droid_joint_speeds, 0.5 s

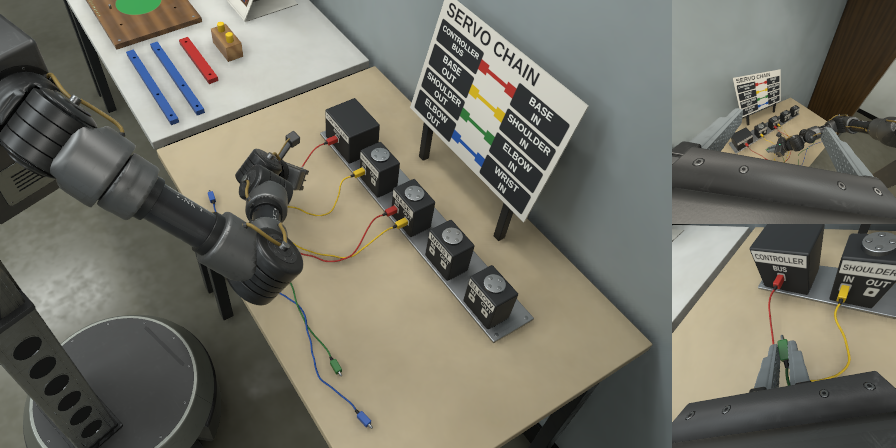R joints 29 46 -64 104 -10 -45 -111, 552 -240 86, 69 20 -70, 28 -96 -1, 13. L joints 110 44 -60 143 -51 -9 -43, 400 38 653, 41 -87 -29, -91 -41 -5, 110. Torso joints 896. Camera -145 -1010 1199, 46 42 -78, 68 -73 0

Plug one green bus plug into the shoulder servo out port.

[0.02, -0.07, 0.16, -0.42, 0.10, -0.13, 0.26, 1.00, 0.00, 0.00, 0.00, 0.00, 0.00, 0.00, 0.00, 0.00, 0.000]
